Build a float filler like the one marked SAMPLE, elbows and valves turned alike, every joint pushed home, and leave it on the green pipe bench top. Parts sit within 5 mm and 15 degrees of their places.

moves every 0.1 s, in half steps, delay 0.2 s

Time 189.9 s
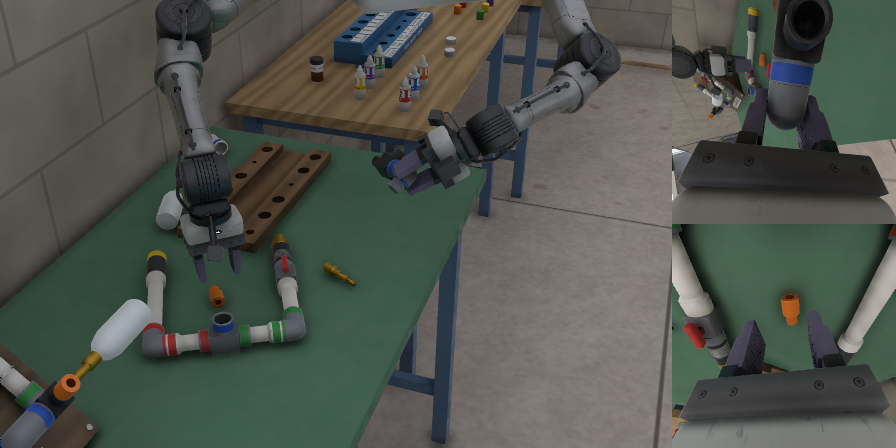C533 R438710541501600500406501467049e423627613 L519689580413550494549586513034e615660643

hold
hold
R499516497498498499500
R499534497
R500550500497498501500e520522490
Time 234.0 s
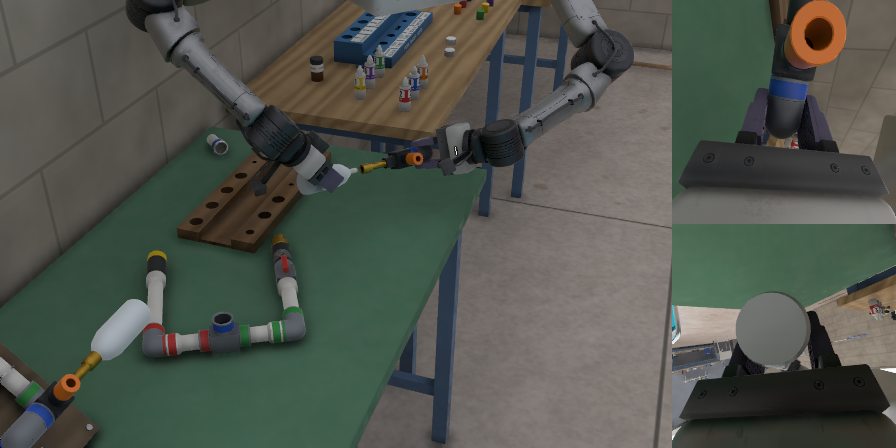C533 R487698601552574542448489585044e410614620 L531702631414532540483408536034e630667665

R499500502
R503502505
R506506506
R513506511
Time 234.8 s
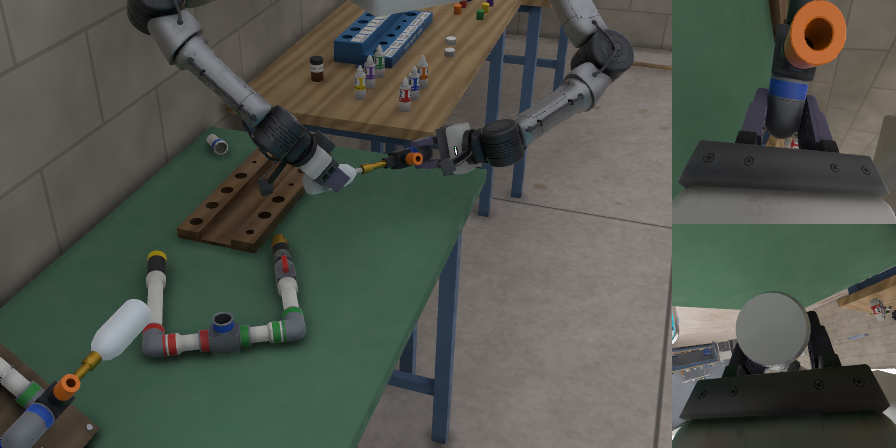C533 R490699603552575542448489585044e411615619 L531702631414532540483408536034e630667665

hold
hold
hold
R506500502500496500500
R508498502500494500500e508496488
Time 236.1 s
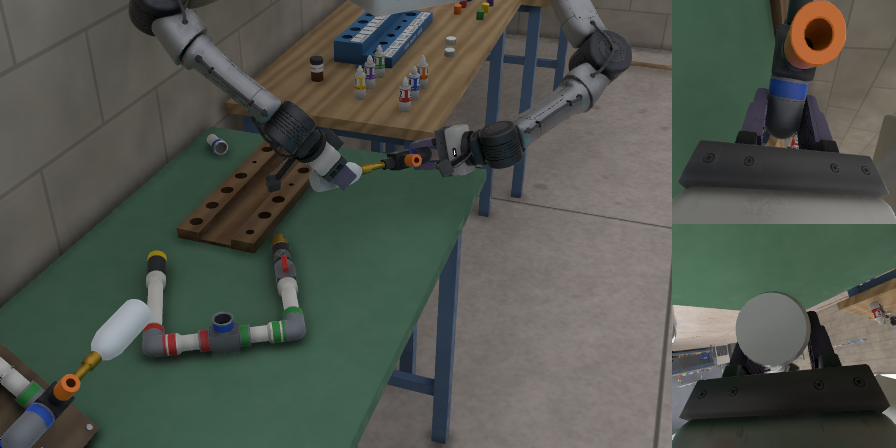C533 R492699604549577541447489584044e412614617 L530702630415532541483408536034e628667664

L470492489
hold
R529502522 L472492489
R522502517 L478492495
R513500512 L487492500
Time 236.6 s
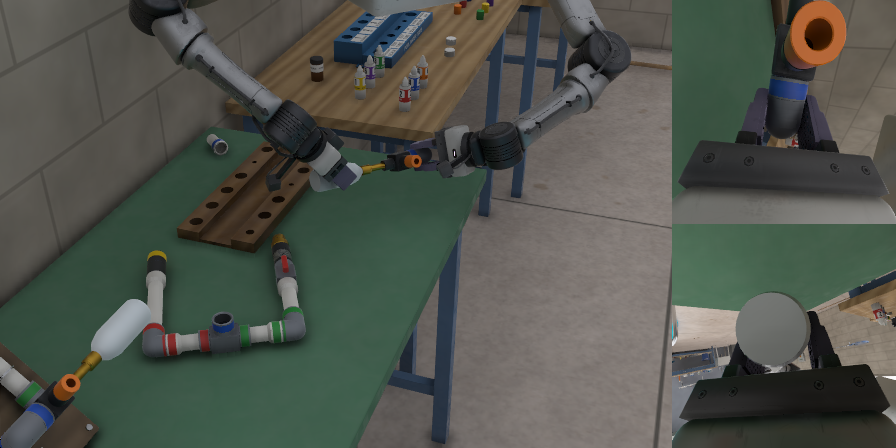C533 R492698604549578540447489584044e412614617 L530702630415532542483408536034e628667664

R504502508 L494494505
R497502501 L503498505
R496500499 L505500504
R494500498
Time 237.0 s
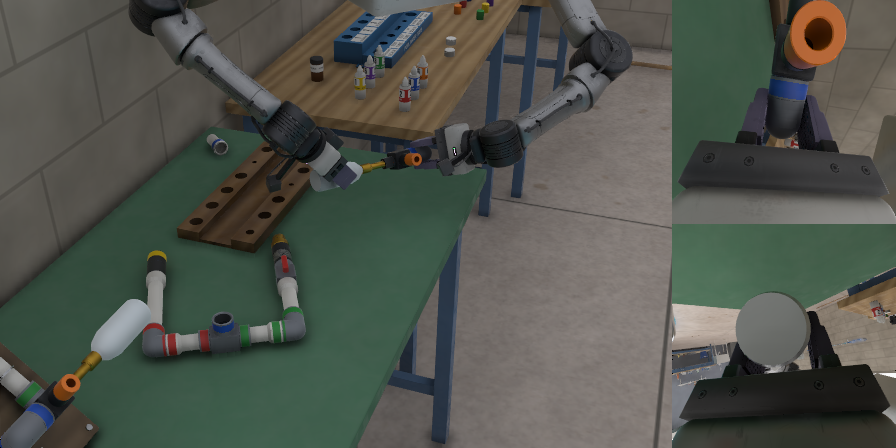C533 R492698604550576542446489584044e412614618 L530702630414532541483408536034e629667665

hold
hold
R495500496499500502519
hold
hold
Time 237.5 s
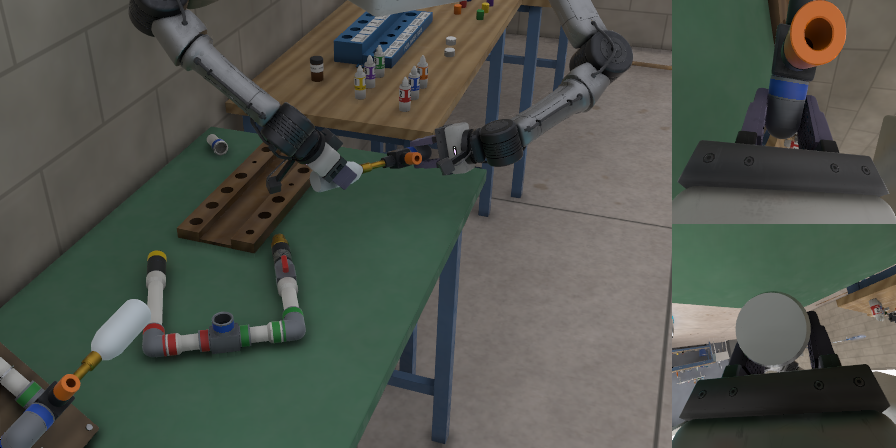C533 R493698605551575543446489584044e412615617 L530702631414531540483408536034e629667665

hold
hold
hold
hold
hold
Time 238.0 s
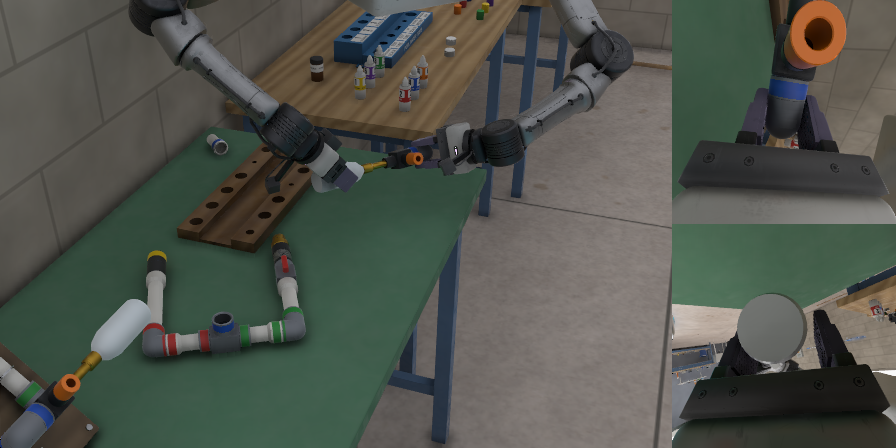C533 R492698604550575542446489584063e412615618 L531702631414532540483408536034e630667665

R497496497
R492488493
R483476486
R476462478
R469454473
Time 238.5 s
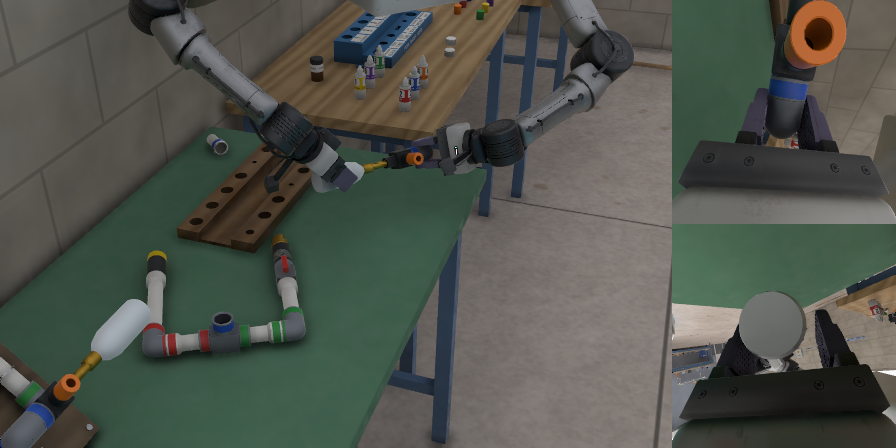C533 R491697604550575542446489584063e412614618 L531702631414532540483408536034e630667665

R467452473
R472458476
R481468481
R488482490
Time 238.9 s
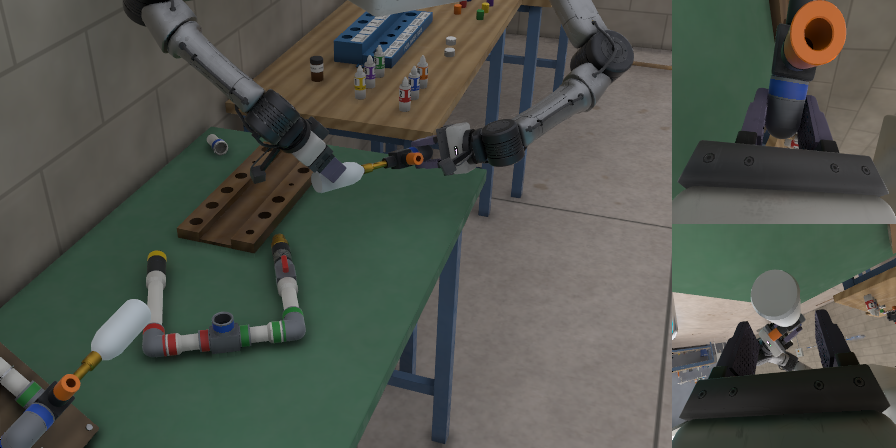C533 R485689599550575542446489584063e408611623 L531702631414532540483408536034e630667665

R495492496
hold
hold
L500498500
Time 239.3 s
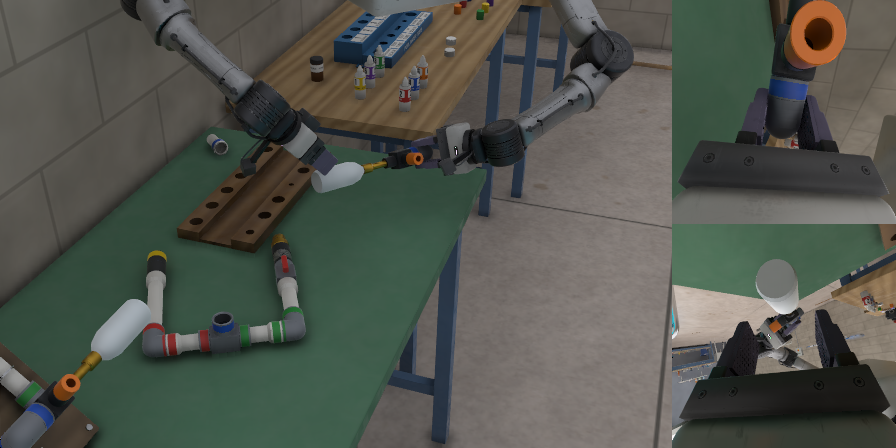C533 R482684596550575542446489584063e407610625 L531702631414532540483408536034e630667665

R500494500e501494498 L500492500e501490498
R500484500e501484498 L500482500e501480498
R501472498e501470498 L501470498e501470498
R501462498e501462498 L500460500e500462500
R501450498e500456500 L500450500e502454501
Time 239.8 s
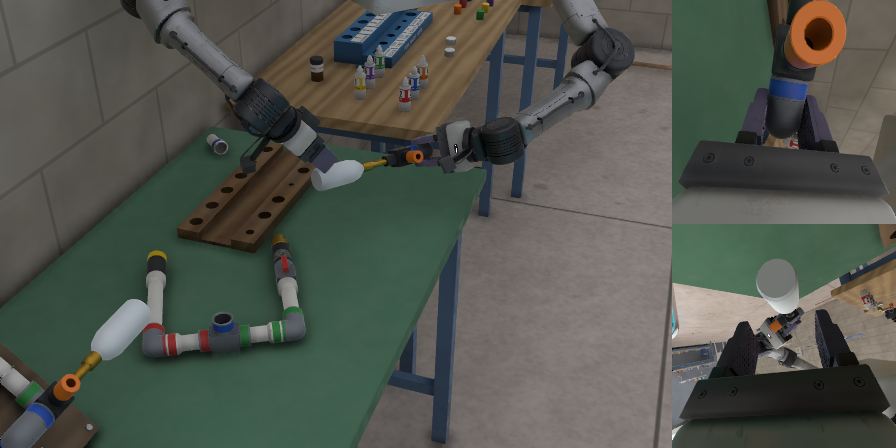C533 R482683596550575543446489583063e407608625 L531700631414532540483408536034e630665665

R499444502e497452503 L500442500e503450499
R500448500e499452502 L500448500e503452499
R500450500e499454502 L500450500e500454500
R500454500e500454500 L500454500e499456502
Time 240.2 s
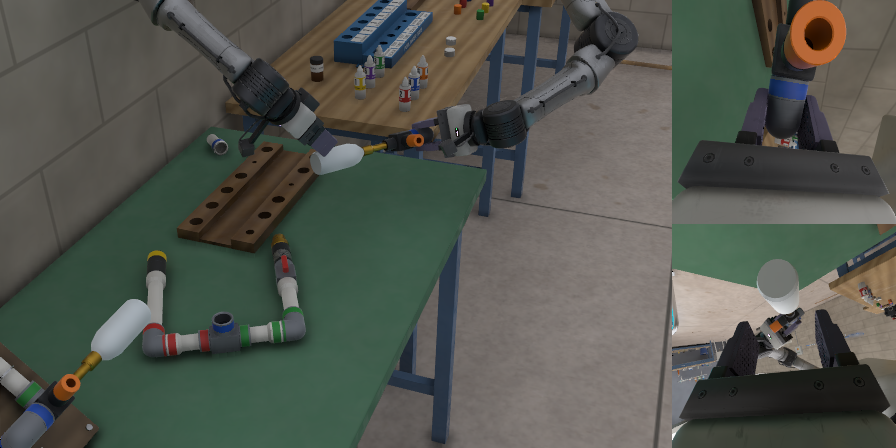C533 R482673596550575543446489583063e407599625 L531690631414532540483408536034e630656665

R499456502e500454500 L500454500e499456502
R500456500e501454498 L500456500e500456500
R500454500e501456498 L500454500e500456500
R501454498e500456500 L500454500e500456500
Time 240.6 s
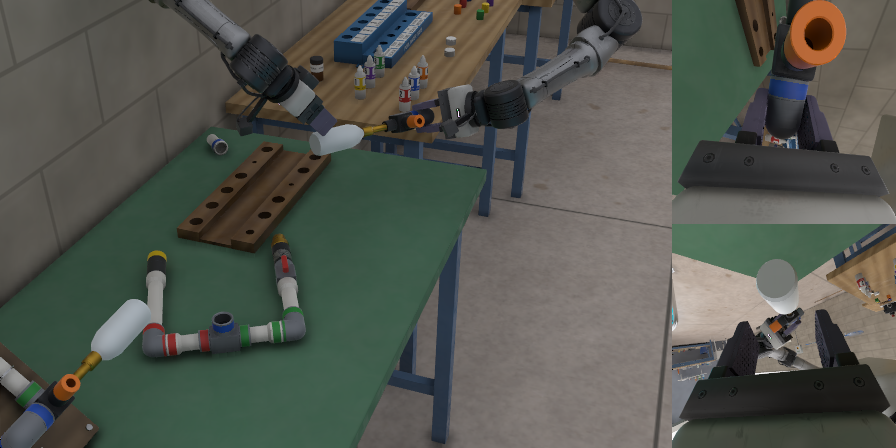C533 R482663596550575542446489584063e406590626 L531680631414532540483408536034e631647665

R500460500e501458498 L500458500e499458502
R500458500e501456498 L500456500e500458500
R500456500e500456500 L500456500e500458500
R500456500e500458500 L500456500e500458500
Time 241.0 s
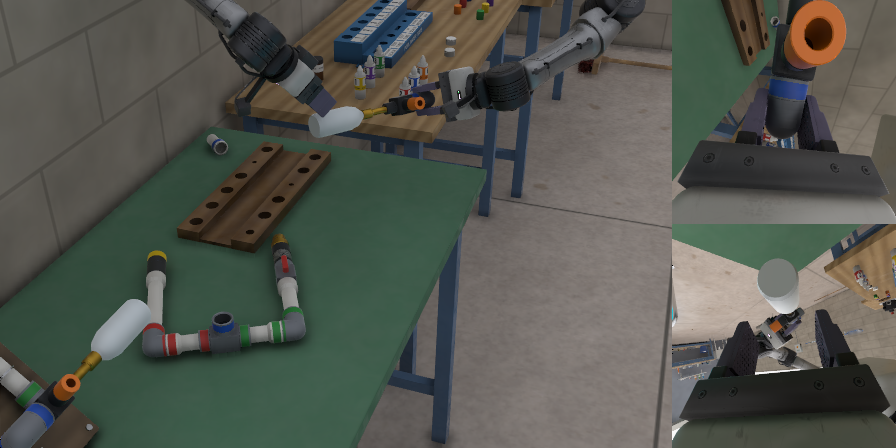C533 R482654596550575542446489584063e406581626 L531671631414532540483408536034e631638665

R500460500e500460500 L500458500e499460502
R500460500e501458498 L500458500e497460501
R498460499e501458498 L500460500e497458501
R500464500e503458497 L500464500e496458501
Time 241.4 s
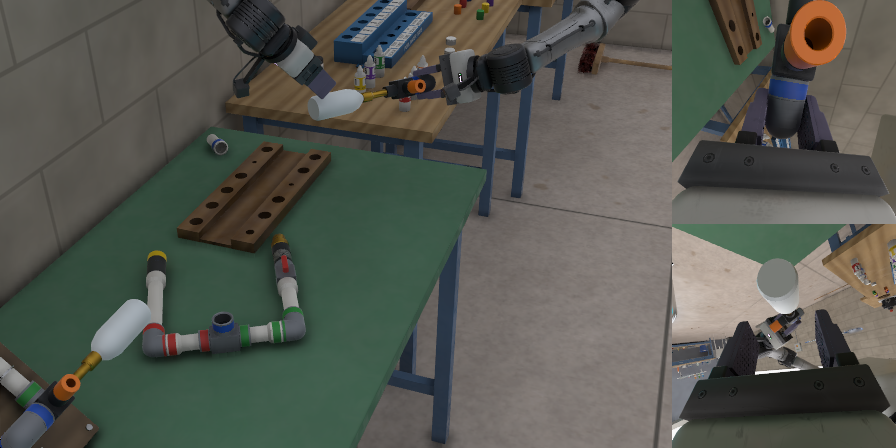C533 R483645596550575542446489584063e406572626 L531662631414532540483408536034e631629665

R500476500e504466495 L500474500e496468501
R500488500e503482497 Le497484501
hold
R499498502
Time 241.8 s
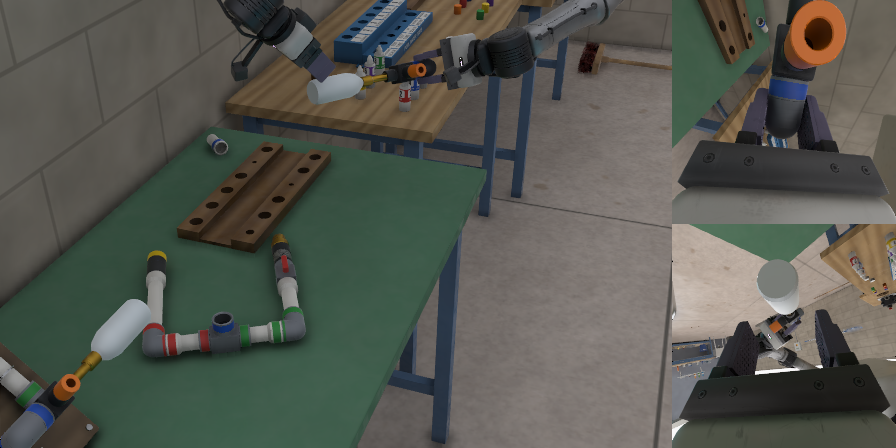C533 R482638596550575542446489584063e407564625 L531655631414532540483408536034e630621665

hold
L501496498
R500500500500498500487
R493510508498492499500 L495498517
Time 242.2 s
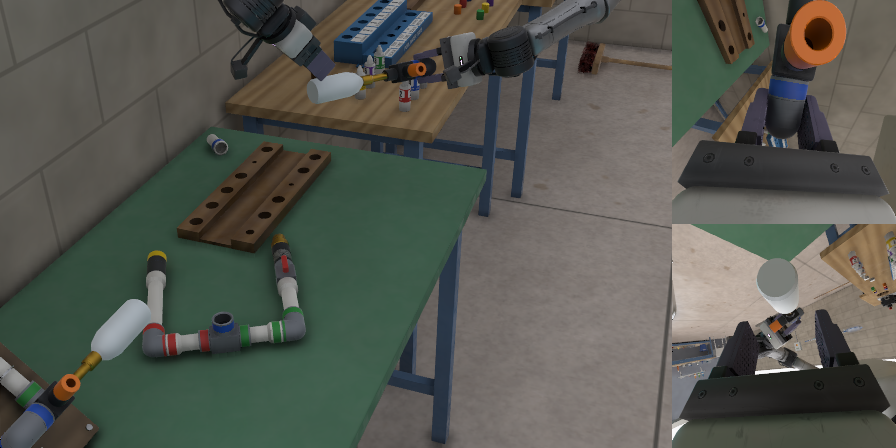C533 R482638596550575542446489584063e407563625 L531655631414532540483408536034e630620665

R483528522494484500500 L489500541500498500500
R464554547489470501500 L479504579501494498500
R449578570485456502500 L471506612501492498500e532516544
R440588584483448501500 L464506635503490499500e530516543
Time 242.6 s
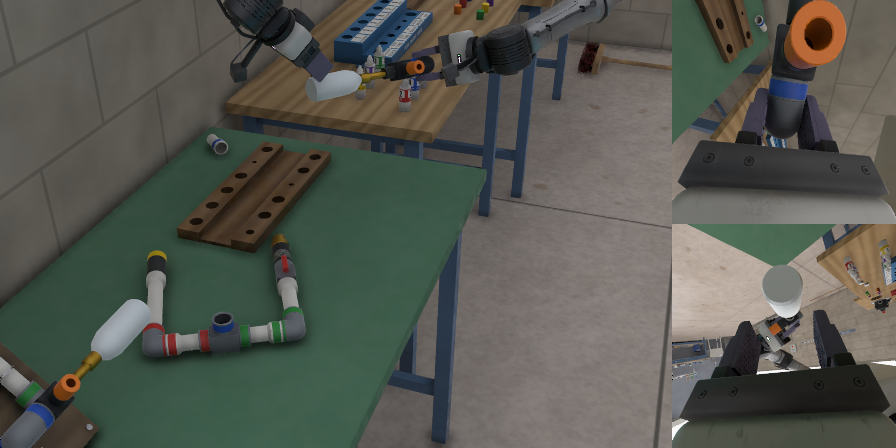C533 R481640598548576544442491581055e407563625 L530655634414532540483408536034e631621667

R434588590483448501500 L462506641503490499500
R433584594483450501500 L463506639503490497500
R432580596483454501500 L461508639501490496500
R435574593483456501500 L462510635501490496500
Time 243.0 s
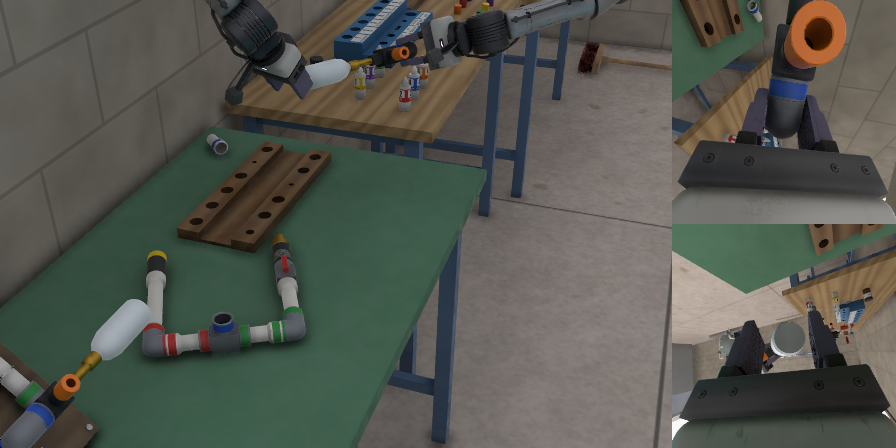C533 R469657614532581548418498557050e406565627 L523657660412533534478408533034e637624675

R438568590485460502500 L464508627503490497500e486538550
R440564592487462500500 L465508625503488497500e479570607
R436564597487462500500 L462514628504484495500e471586659
R432566602487462502500 L460522613504478493500e464578682
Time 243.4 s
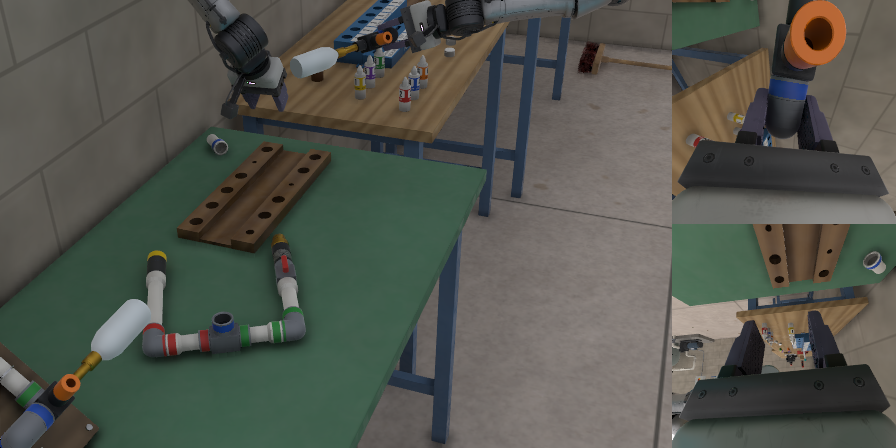C533 R456673633517587546404503529050e405566629 L515659687411536528473408530034e637629682

R432564604487464502500 L464532575506472489500e459554676
R435560601487464500500 L481540513506470487500e467528620
R436556597487466500500 L500538446506474489500e484510537
R439554594487468500500 L515532393502480492500e498498468
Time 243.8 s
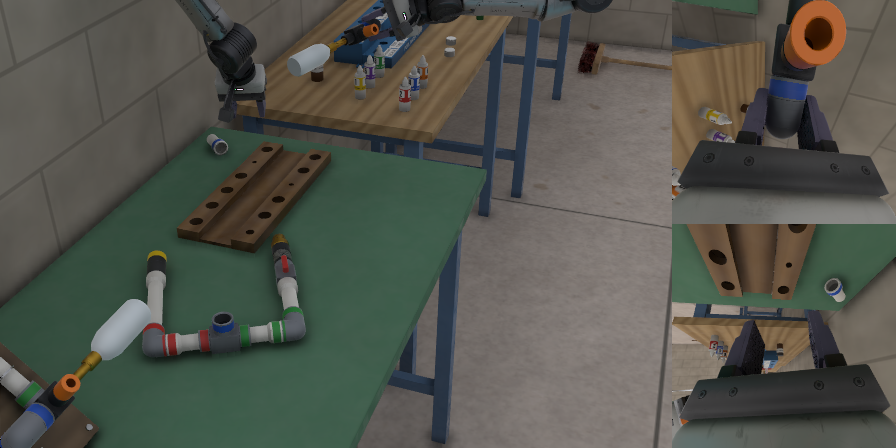C533 R442686654505591541400504503050e406570628 L507663709409539516464409521034e630644716

R442552593487468500500 L520524368502486494500e506490427
R440550598489468501500 L523518367501488496500e511482411
R439550602489470501500 L527514362501490498500
R440548598489472501500 L529514360499492497500
